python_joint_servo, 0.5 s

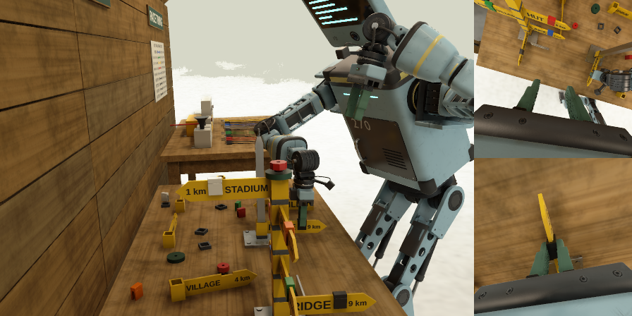R joints 89 12 -94 99 59 -86 111, 397 7 61, 5 -2 -100, 38 92 0, 15. L joints 120 63 -57 121 100 -107 41, 427 296 455, 28 -9 -96, -30 -95 0, 47. Torso joints 411. Base. Camera 1137 1163 610, -39 -89 -23, -91 41 -4
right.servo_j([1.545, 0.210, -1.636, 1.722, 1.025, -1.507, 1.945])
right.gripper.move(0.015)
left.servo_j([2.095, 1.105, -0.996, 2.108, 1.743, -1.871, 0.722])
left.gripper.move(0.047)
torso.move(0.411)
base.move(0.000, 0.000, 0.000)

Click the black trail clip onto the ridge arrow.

right.servo_j([1.559, 0.215, -1.644, 1.747, 1.033, -1.513, 1.963])
right.gripper.move(0.000)
left.servo_j([2.097, 1.106, -0.995, 2.109, 1.745, -1.872, 0.723])
